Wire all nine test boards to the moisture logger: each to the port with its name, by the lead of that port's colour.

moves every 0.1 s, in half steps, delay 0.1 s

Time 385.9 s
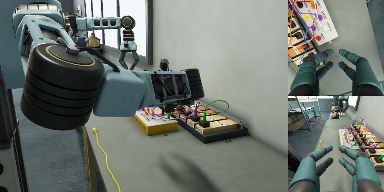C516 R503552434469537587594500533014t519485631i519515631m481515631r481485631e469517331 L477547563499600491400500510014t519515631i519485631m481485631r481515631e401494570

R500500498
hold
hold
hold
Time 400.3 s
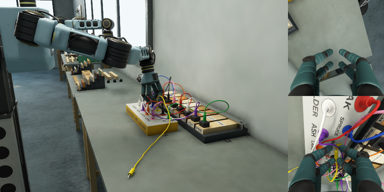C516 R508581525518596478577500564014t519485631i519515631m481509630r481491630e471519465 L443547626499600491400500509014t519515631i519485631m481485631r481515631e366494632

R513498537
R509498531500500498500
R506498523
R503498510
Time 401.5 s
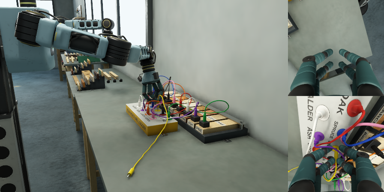C516 R508581527519596477577500564014t519485631i519515631m481509630r481491630e471518468 L443547626499600491400500509014t519515631i519485631m481485631r481515631e366494632

R498502496
R498506496
R498508496
R498508496
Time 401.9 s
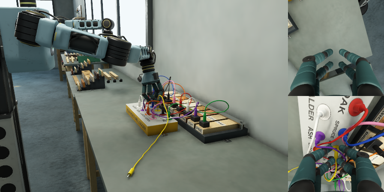C516 R508581527519596477577500564014t519485631i519515631m481509630r481491630e471518468 L443547627499600491400500509014t519515631i519485631m481485631r481515631e366494632

hold
R500506498
hold
hold
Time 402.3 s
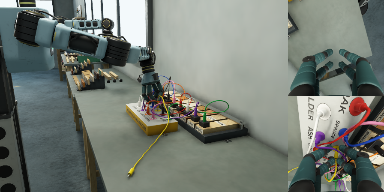C516 R508581527519595477577500564014t519485631i519515631m481509630r481491630e471519468 L442547626499600491400500509014t519515631i519485631m481485631r481515631e366494632

hold
hold
R498498498
R498494498
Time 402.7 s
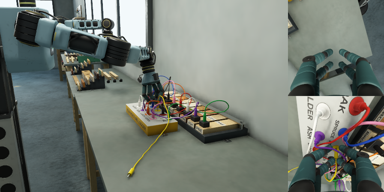C516 R508581527519595477577500564014t519485631i519515631m481509630r481491630e471519468 L442547626499600491400500509014t519515631i519485631m481485631r481515631e366494632

R498490498
R498490500
R496492504
R495494510
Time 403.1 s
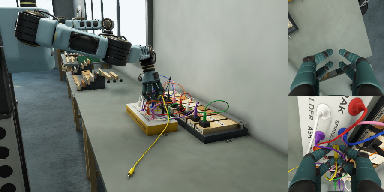C516 R508580527519596477577500564014t519485631i519515631m481509630r481491630e471518468 L443547626499600491400500509014t519515631i519485631m481485631r481515631e366494632

R495498516
R494500520
R495502516
R497502506
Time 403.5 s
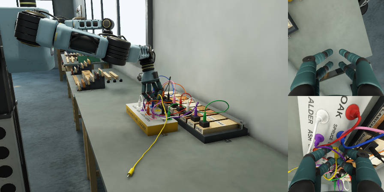C516 R508580530519596477577500564015t518484631i519515631m481509630r481491630e471518470 L443547626499600491400500509014t519515631i519485631m481485631r481515631e366494632

R502502484
R505502466
R507500452
R509500449
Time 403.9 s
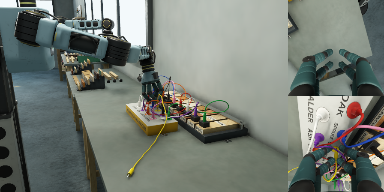C516 R508581527519596477577500564014t519485631i519515631m481509630r481491630e471518469 L443547627499600491400500509014t519515631i519485631m481485631r481515631e366494632

R507498450
R506498458
R503498472
R501500488
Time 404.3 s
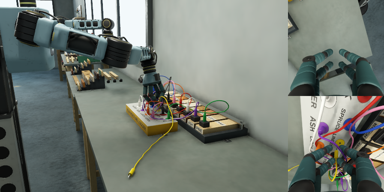C516 R509581520519596478577500564014t519485631i519515631m481509630r481491630e472519461 L443547626499600491400500509014t519515631i519485631m481485631r481515631e366494632

R497500508
R494498526
R491498535
R491498535
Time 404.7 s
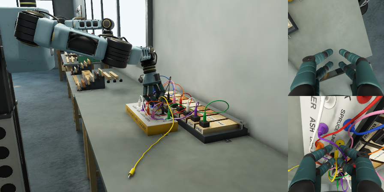C516 R509581522519596477577500564014t519485631i519515631m481509630r481491630e472519462 L443547626499600491400500509014t519515631i519485631m481485631r481515631e366494632

R494498526
R495498516
hold
hold
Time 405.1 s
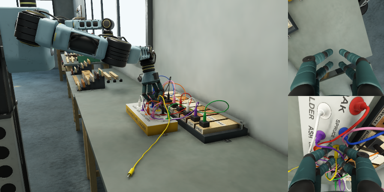C516 R508581526519596477577500564014t519485631i519515631m481509630r481491630e471519467 L443547627499600491400500509014t519515631i519485631m481485631r481515631e366494632

R500502498
R500506498
R498508498
R498508498
